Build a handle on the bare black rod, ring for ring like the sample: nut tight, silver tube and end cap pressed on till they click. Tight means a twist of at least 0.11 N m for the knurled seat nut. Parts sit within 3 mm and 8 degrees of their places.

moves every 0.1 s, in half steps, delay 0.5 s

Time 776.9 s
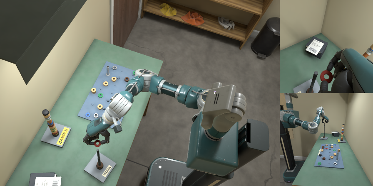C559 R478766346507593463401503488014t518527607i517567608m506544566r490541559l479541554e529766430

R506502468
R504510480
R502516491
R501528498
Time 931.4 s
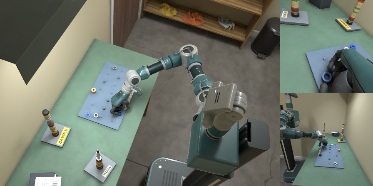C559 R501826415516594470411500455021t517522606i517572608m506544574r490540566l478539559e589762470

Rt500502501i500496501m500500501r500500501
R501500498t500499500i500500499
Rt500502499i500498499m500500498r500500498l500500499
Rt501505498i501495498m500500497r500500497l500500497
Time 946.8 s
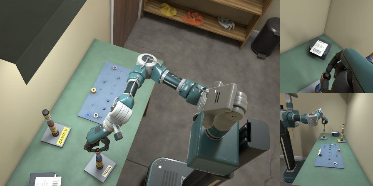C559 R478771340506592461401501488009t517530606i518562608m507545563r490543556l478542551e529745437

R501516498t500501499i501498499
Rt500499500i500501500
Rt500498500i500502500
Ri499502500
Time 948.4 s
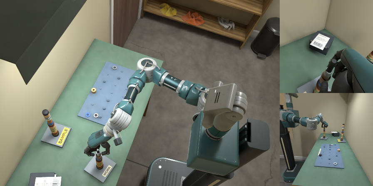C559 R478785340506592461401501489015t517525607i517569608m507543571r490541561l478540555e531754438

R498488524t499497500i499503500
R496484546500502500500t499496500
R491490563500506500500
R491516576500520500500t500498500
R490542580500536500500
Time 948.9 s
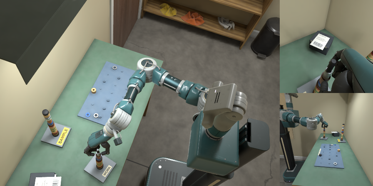C559 R478785340506592461401501488015t517526607i517569607m507543574r490541565l479540558e531754438

R490558583500544500500
R489564585502546501500e546526536
R489566585502548501500e541528526
R488564583502548501500e537530521
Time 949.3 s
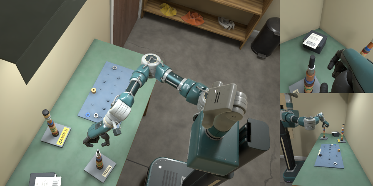C559 R476782351504592461400501492020t516522607i517572607m507543574r490540566l478540559e536753444

R488564583500548503500e536530517
R488564583502548501500e533530514
R489564582500548500500e526528509
R489564582502548501500e522526505
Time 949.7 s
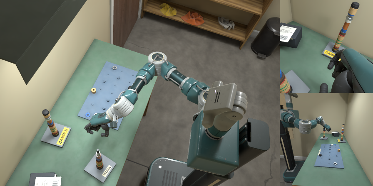C559 R474795370492592461403501523021t516522607i517572607m507543574r490540566l478540559e545758452

R488562576502544501500
R490558568502540501500
R493544552502532501500
R496528533500522500500
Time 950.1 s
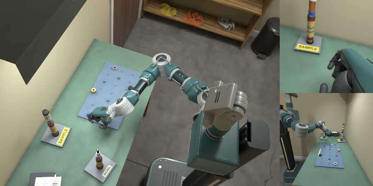C559 R470808388478592466417501555021t516522607i517572607m507543574r490540566l478540559e553765455

R497512516500510500500
R500504503
hold
hold
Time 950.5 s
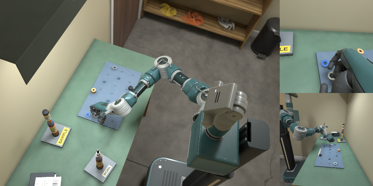C559 R468821404469592475438500578021t516522607i517572607m507543574r490540566l478540559e557770456

R500506503
R499514510
R498520514
R500522513t500503500i500497500
R501520508t501508500i501492500
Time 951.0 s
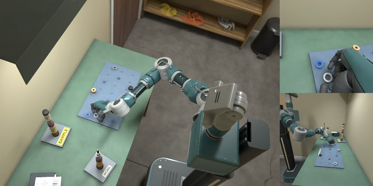C559 R467824408467592477443500582021t516522607i517572607m507543574r490540566l478540559e557772455

R502518501t500504500i500499500
R501510498t500503499i500498499m500500499r500500498l501500499
Rt500501500i500496500m500500501r500499500l501499501
Ri501495500
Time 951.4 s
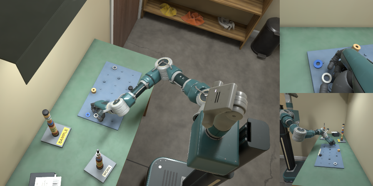C559 R467827410467592477443500582021t516522607i517572607m507543574r490540566l478540559e558773455

Rt501502500i501496500r500500501l500500501
Rt500501499i500500499
Rt500503498i500498498m500500497r500501498l500501498
Rt500505498i500495498r500500497l501500497
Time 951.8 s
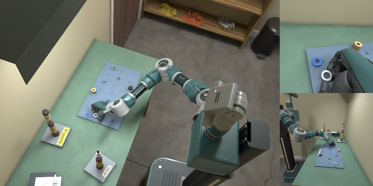C559 R467830411467592477443500582013t517527606i517567607m507543573r490540565l479539559e559774455

Ri501495498m500500497r500500497l501500497
Rt501505498i501494498m500500497r500500497l501500497
Rt501506498i501494498m500500497r500500497
R501494498m500500497r500500497l500500498
R501484498m500500497r500500497l500500498e497490503
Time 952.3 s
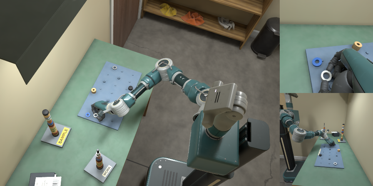C559 R467830411467592477443500582011t517528606i518565607m507543574r490540566l479539559e559774455

R501468498502498501500e498480509
R501454498500492500500m500500497r500501497l500501498
R502440488500482500500
R504426470500472500500m500500497l500501498
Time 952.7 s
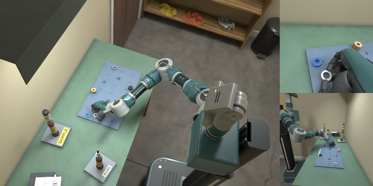C559 R467830411467592477443500582010t518529606i518564607m507544570r490540562l479540555e559774455

R507418451500468500500m500501498r499501499
R510418438500466500500e488462505
R511420431500466500500
R512420429500466500500t500505498m500501499r500501499l500501499
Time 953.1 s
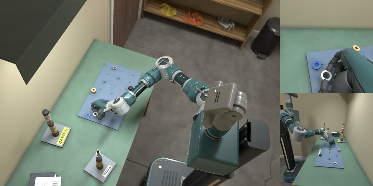C559 R467825411467591476441500581010t518529606i518564607m507544566r491540559l479540553e559771457

R512420427498466499500
R512420427498466499500
R512420429500466500500
R512420429500466500500e469458487
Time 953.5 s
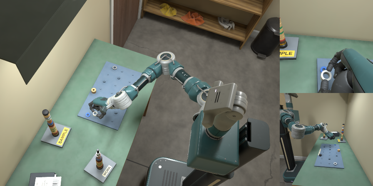C559 R468809402473591470425500566010t518529606i518564607m507544563r490541557l479541551e558764459

R511420428500466500500
R511420428500466500500
R512426424500466500500
R514434418500466500500
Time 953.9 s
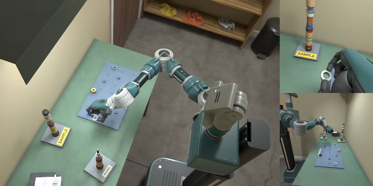C559 R471790385483591463410500543011t518529606i518564607m507545563r490542556l478542551e551756457

R515448411498466499500
R515464411498466499500
R513480422500472500500
R511492444500480500500
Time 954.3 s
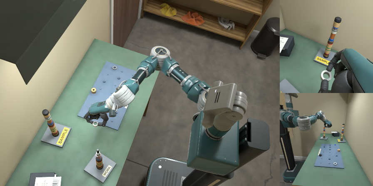C559 R473776372491592461403500523011t518529606i518564607m507545563r490542556l478542551e545750454

R508496465500490500500
hold
Re500496500
R501500498499500502500
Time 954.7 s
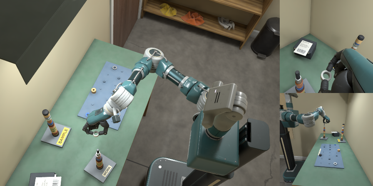C559 R476764354501591460400501498011t518529606i518564607m507545563r490542556l478542551e536745445

hold
hold
R504500483
R508502468
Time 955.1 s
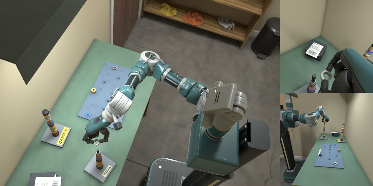C559 R477763346505592460401501488011t518529606i518564607m507545563r490542556l478542551e532745441

R511504462
R510506466
R507512480
R504518493
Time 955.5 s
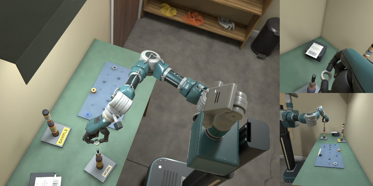C559 R477763347505591460401500488011t518529606i518564607m507545563r490542556l478542551e532744441

R501524498
R501528498
R503532497
R501532498e505512504
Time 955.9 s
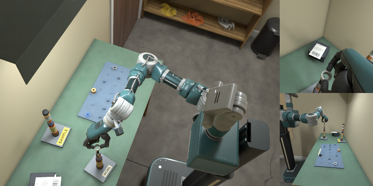C559 R478764340505591460401500489011t518529606i518564607m507545563r490542556l478542551e529744437

R501528498
R501522498
R503526497
R503532497
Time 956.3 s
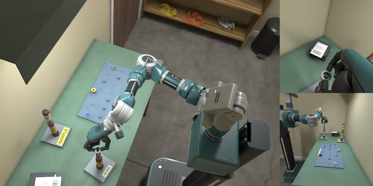C559 R478769340505591460401500488011t518529606i518564607m507545563r490542556l478542551e529747437

R503534497
R503526497t499504498i501495498r500501500
R503514497t500501499i501498499r500501500
Rt500499500i500501500r500499500
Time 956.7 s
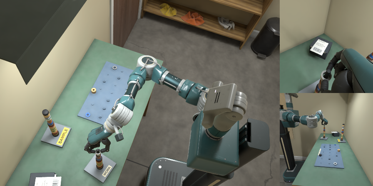C559 R478775340505591460401500489011t518529606i518564607m507545563r490542556l478542551e530750438

Rt500498500r500499500
R501500498t500497500i499502500
Rt500497501i500502500
Rt500497500i500504500
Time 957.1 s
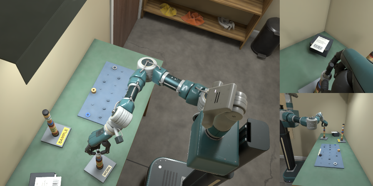C559 R478781340505591460401500489011t517529606i518565608m507545563r490543556l478542550e531754438

Ri500503500m500499504r500500503l501498502
Rm500498507r500499503l501498505
Rt500499500m500498507r500499507l500499504
Rm500500506l500499503
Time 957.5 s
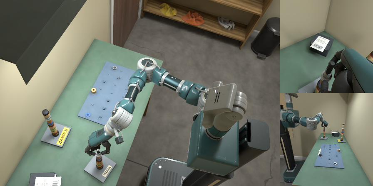C559 R478782340505591460401500489013t517527606i517566608m507545563r490542556l478542550e531754438

Rm500500505r500499504l500499504
Rr500500502l501499504
Rr500500502
Rr500500502
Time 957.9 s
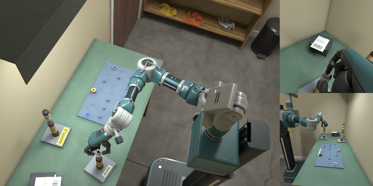C559 R478782340505591460401500489018t517524606i517570608m507544566r490541558l479540553e531754438

R501498498l500500501
R499492510
R498486527t499497500i499503500
R496484551
